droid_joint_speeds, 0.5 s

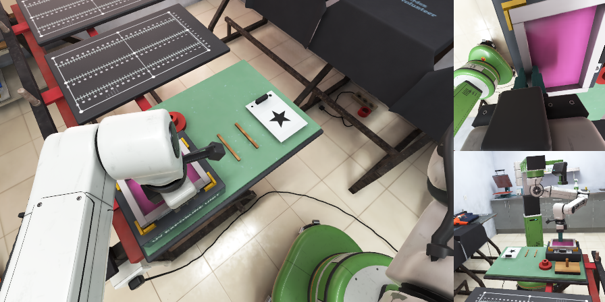R joints -82 79 104 126 -73 -86 -117, 623 98 99, -1 0 -100, 94 -34 -1, 14. Torso joints 438. Base. Head -56 63. Camera 477 143 538, 25 -38 -89, -83 -55 0

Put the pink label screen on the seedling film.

[0.00, -0.03, 0.04, -0.02, 0.04, 0.02, 0.01, 0.69, 0.000, 0.000, 0.000, 0.000, 0.00, 0.00]
